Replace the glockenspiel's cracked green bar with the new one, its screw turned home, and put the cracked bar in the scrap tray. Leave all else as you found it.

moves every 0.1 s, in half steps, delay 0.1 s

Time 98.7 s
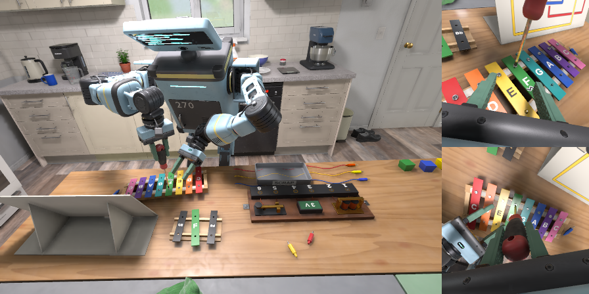C532 R441614414498600501436500423032e377563456 L448645425447554435423500563060e532578420

R500508503500386500500
R499508502500386500500e494504501
R499508502500386500500e493500503
R499508502500388500500e494506501
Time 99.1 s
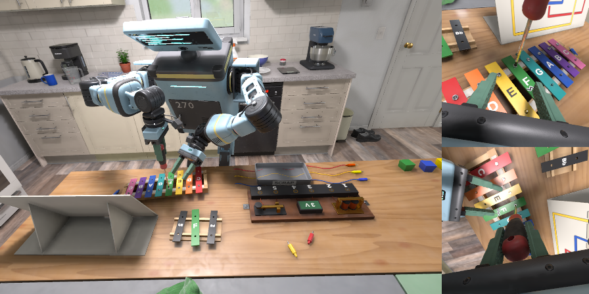C532 R441614415498600500503500400032e376563456 L448645425447554435423500563060e532578420

R499508502500388500500
R497508500500386500500
R497510500500386500500
R497510500500388500500
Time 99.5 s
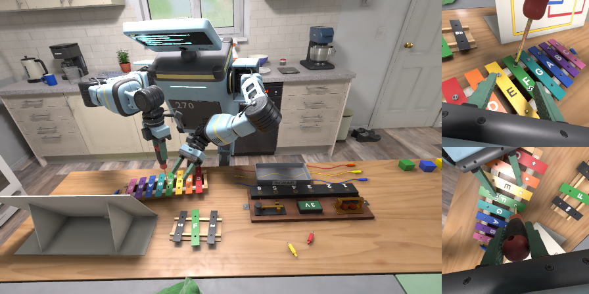C532 R441614415499600498576500434032e375564457 L448645425447554435423500563060e532578420

R497510500500388500500
R497510498502390501500
R498510499502412501500
R498508499500442500500
